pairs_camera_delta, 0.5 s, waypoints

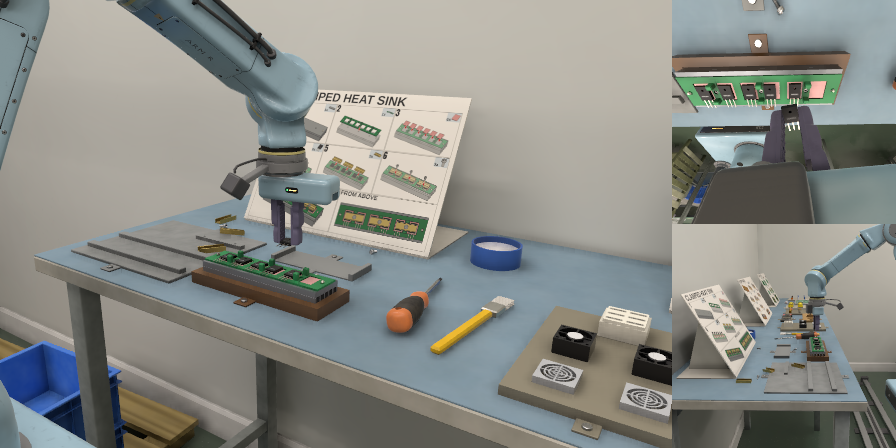R -74 14 812, -1 96 29, 93 12 -36, 15. Base. Camera 335, 2 -96 -28

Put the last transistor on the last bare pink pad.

position x=+31 y=+34 z=-11 rotation rx=-0.2 ry=+11.1 rz=+3.3 grip=-5 | base forward=+0 left=+0 turn_left=+0.0
